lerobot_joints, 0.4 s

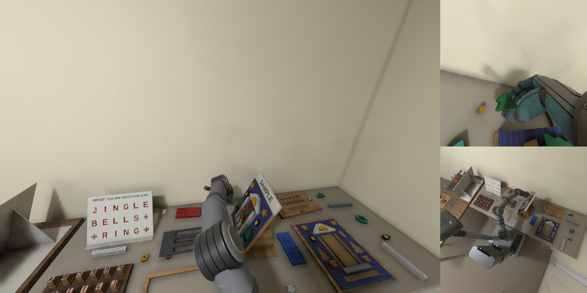R joints 140 -46 128 78 13 41 39, 625 1 70, 1 0 -100, 77 -63 1, 21, tips 13 23 104, 20 57 105, 5 56 105. Torso joints 414. Base. Camera 31 144 643, 91 -15 -39, -17 -99 0
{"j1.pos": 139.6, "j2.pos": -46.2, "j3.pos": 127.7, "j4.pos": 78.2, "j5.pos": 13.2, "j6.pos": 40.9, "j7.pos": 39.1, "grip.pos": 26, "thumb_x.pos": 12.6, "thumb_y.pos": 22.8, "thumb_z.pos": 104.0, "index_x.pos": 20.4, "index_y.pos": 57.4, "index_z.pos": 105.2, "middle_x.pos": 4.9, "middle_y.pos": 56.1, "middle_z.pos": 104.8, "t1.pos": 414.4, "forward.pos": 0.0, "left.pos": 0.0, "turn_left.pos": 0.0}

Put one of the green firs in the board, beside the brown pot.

{"j1.pos": 124.7, "j2.pos": -27.0, "j3.pos": 122.6, "j4.pos": 98.5, "j5.pos": 5.5, "j6.pos": 32.1, "j7.pos": 28.1, "grip.pos": 8, "thumb_x.pos": 14.6, "thumb_y.pos": 38.8, "thumb_z.pos": 99.0, "index_x.pos": 18.4, "index_y.pos": 47.4, "index_z.pos": 102.3, "middle_x.pos": 4.9, "middle_y.pos": 49.1, "middle_z.pos": 101.8, "t1.pos": 414.5, "forward.pos": 0.0, "left.pos": -0.1, "turn_left.pos": 0.0}
